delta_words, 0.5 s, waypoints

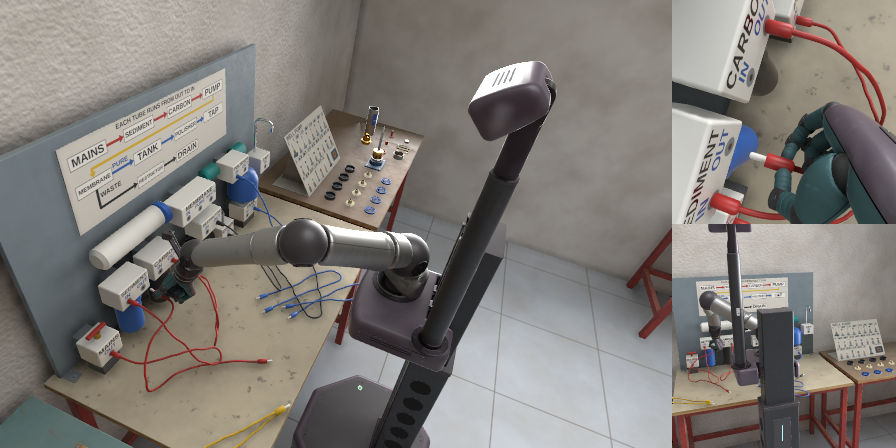R -361 980 820, -67 66 -34, 27 64 72, 1, tips 17 35 106, 19 57 107, 6 45 62, -10 44 55, -22 42 51. Base. Camera 1161, 9 62 78, 99 -14 0

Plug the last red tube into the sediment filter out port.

R left 15 down 1 away 7 tipnear 4 ccw 2 tipright 8 close 1t502514492i502485491m500500500r500500500l501500500 B500500500
